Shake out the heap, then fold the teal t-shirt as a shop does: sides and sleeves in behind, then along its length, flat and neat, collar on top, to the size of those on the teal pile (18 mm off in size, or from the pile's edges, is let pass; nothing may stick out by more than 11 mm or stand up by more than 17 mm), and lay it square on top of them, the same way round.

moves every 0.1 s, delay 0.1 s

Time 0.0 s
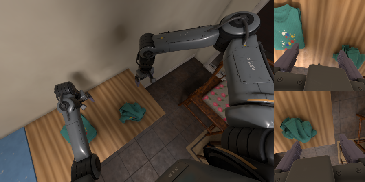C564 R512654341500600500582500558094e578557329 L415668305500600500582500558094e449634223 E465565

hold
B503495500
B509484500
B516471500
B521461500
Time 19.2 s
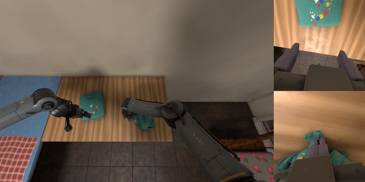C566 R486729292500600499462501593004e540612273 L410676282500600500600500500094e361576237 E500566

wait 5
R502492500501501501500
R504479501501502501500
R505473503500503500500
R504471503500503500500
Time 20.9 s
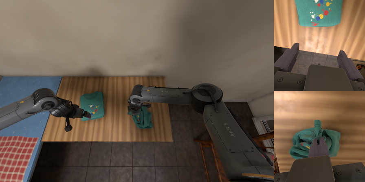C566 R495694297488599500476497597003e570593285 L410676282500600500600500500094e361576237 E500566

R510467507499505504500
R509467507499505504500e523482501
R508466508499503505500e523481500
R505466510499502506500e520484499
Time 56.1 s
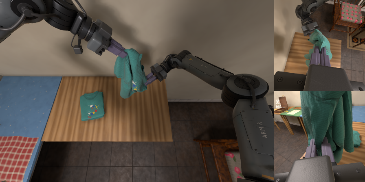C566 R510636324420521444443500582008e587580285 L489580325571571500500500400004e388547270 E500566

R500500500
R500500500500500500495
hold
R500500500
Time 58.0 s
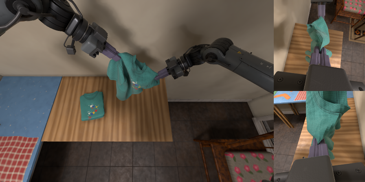C566 R525619323420558482479501598003e620561267 L481584323561579500500500400004e388543269 E500566

R505477497502506486500e501473495 L490508497500500506500
R505476497501505486500e499472497 L491507497500500506500
R505476497501505487500e494474499 L491508496500500506500
R504476497501505487500 L491508496500500506500
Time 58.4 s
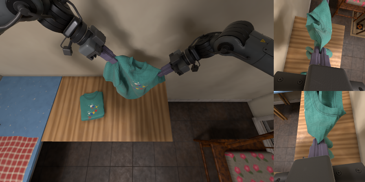C566 R527608322433574490488502599003e619550266 L477587322554584500500500400004e388542268 E500566

R505476497501505486500 L491508497500500506500e501493498
R505476497501505486500 L491507497500500506500e502490497
R505476497502505487500 L490508497500500506500e502490497
R505477497501505488500 L491507497500500506500e501492497
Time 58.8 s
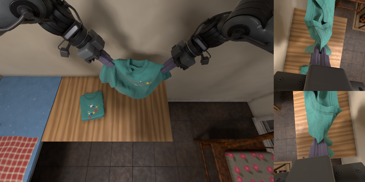C566 R530598321449586497496501600003e615538265 L473591320546589500500500400004e389538267 E500566

R503486499500503492500 L495504498e501495499
R501495500500501497500
R500500500
hold
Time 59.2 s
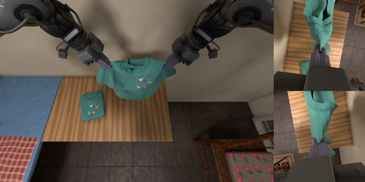C566 R531593320458591499500500600003e612534266 L471593320542591500500500400004e389537267 E500566

hold
hold
hold
hold
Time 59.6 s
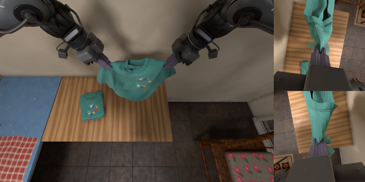C566 R531593320458591499500500600003e612534266 L471593320543591500500500400004e389537267 E500566

hold
hold
hold
hold
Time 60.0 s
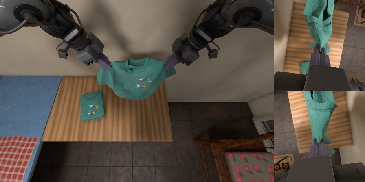C566 R531593320458591499500500600003e612534266 L471593320543590500500500400004e389537267 E500566

hold
hold
hold
hold
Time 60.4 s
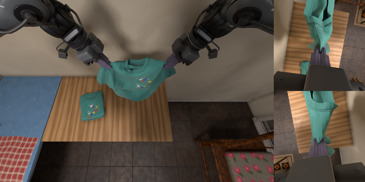C566 R531593320458591499500500600003e612534266 L471593320543590500500500400004e389537267 E500566

hold
hold
hold
hold
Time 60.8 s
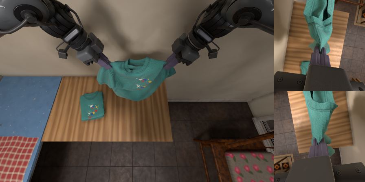C566 R531593320458591499500500600003e612534266 L471593320543590500500500400004e389537267 E500566

hold
R503500500500500497500 L498498500500500503500
R505500500500500494500 L495495500500500507500e511484500
R506500500501501492500e490487500 L494494500500500508500e513479499
R507500500501501492500e490485499 L495494500500500508500e513481499
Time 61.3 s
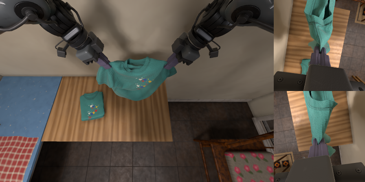C566 R532593320463593500500500600003e609531266 L470591320536593500500500400004e392532267 E500566

R507500500500500492500e489485499 L495495500500500508500e514482499
R506500500500500493500e489486499 L495495500500500507500e513483499
R504499500500500496500 L497496500500500504500
hold
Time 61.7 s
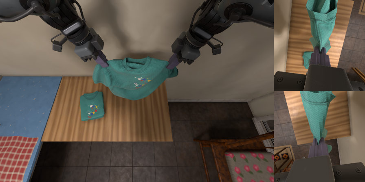C566 R535593320473596500500500600003e605525265 L468589320527596500500500400004e397525266 E500566

hold
hold
hold
hold
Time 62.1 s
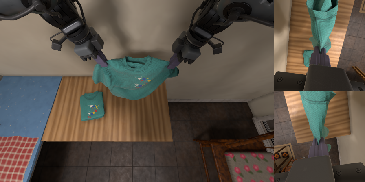C566 R535593320474596500500500600003e605525266 L468589320526597500500500400004e397525266 E500566

hold
hold
hold
hold
R500500500
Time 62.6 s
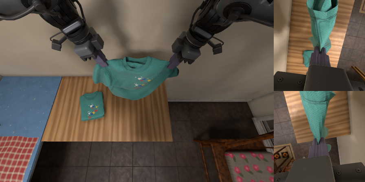C566 R535593320474596500500500600003e605525266 L468589320526597500500500400004e397525266 E500566

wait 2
R502464500e489472486 L498463500e513467483
R504437500e480451473 L495437500e524442468
R504497502e496484490 L495497502e505479486
R502577499e515529515 L498577500e484528514
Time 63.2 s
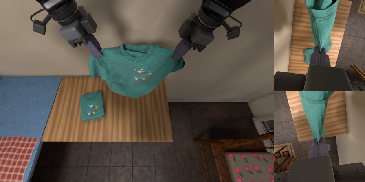C566 R536582321474597501500499600003e602515260 L466579320526597501500501400004e401513259 E500566

R500527497e507512506 L500527498499500500500e493512506
R500436500e487472485 L500436500e515472484
R501476503e495490495 L500476502e505489495
R500568498e512530517 L500568498e486531517
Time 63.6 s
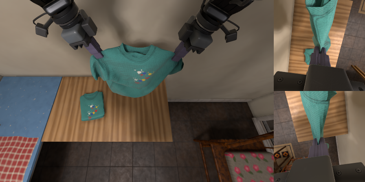C566 R536582321474597501500499600003e602515259 L466579320526597501500501400004e401513259 E500566

R500528497e505513507 L500528497e493513507
R500438500e486473485 L500438500e515472484
R501478502e495490496 L499478502e505490495
R501573498e512532518 L499573499e485532518
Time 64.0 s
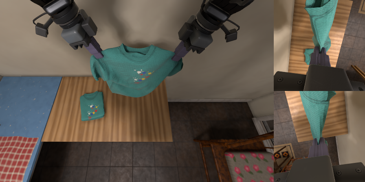C566 R536582321474597501500499600003e602515259 L466578320526597501500501400004e401513259 E500566

R500564496 L500563497
R500499499 L500498499
R501479501 L499480501
L500495499
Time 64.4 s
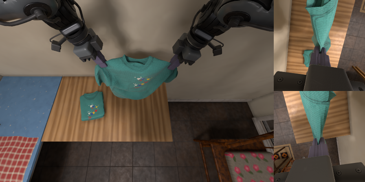C566 R536592320474596501500499600003e605520262 L466589320526597500500500400004e399518261 E500566

hold
R500501500
hold
hold
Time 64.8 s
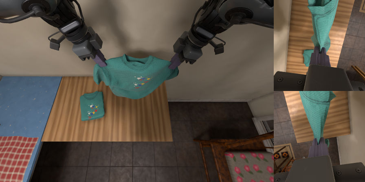C566 R536593320474596500500500600003e604520262 L466589320526597500500500400004e399518262 E500566

hold
hold
hold
hold
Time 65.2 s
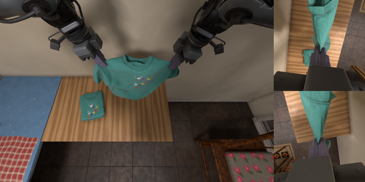C566 R536593320474596500500500600003e604520262 L466589320526597500500500400004e399518262 E500566

hold
hold
hold
hold
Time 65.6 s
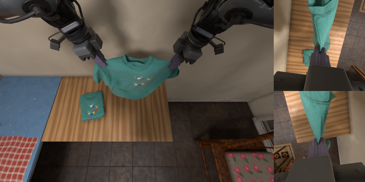C566 R536593320474596500500500600003e604520262 L466589320526597500500500400004e399518262 E500566

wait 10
R498502519503501500500 L498502518504499500500
R496504537507502499500 L496504537507498500500
R496505543509503499500 L495505544508498500500
R496505543509503500500 L496506543509498500500
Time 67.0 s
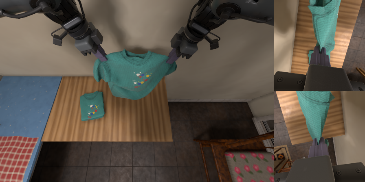C566 R535594333475596509502492600003e599521267 L465591333526596508502507400004e402519265 E500566

R496505543509502500500e482504513 L496506543509498500500e511504509
R496504543509502500500e481503512 L496505543509497500500
R496504544509503500500 L496504543510497500500
R496506542509503500500 L496506541509498500500
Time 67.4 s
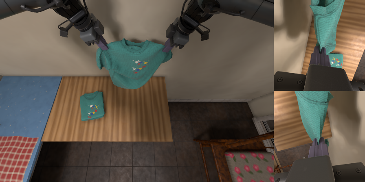C566 R533596352475594521505480598003e591523273 L463593352525594521506521402004e408522270 E500566

R498511535508502500500 L497511535508498500500
R500517529507502500500 L499517529507498500500
R500519526506502500500 L500520527506498500500
R500518524505502500500 L500518524506499500500
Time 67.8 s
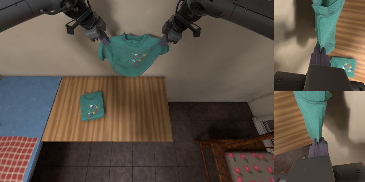C566 R532603366476592531508470595003e586530278 L463600366524592531508530405004e412528276 E500566

R500511515504501500500 L500510514504499500500
hold
L500500501
hold
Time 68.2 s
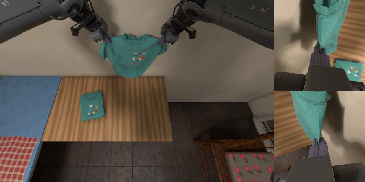C566 R532606369476591534509467594003e585532279 L463602369524591534509533406004e413531277 E500566

hold
hold
hold
hold
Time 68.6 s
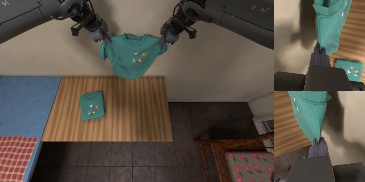C566 R532606369476591534509467594003e585532279 L463603369524591534509533406004e413531277 E500566

hold
hold
hold
hold
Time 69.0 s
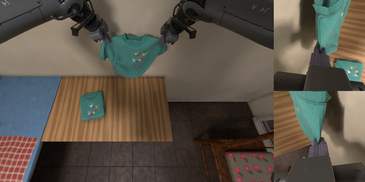C566 R532606369476591534509467594003e585532279 L463603369524591534509533406004e413531277 E500566

hold
hold
hold
hold
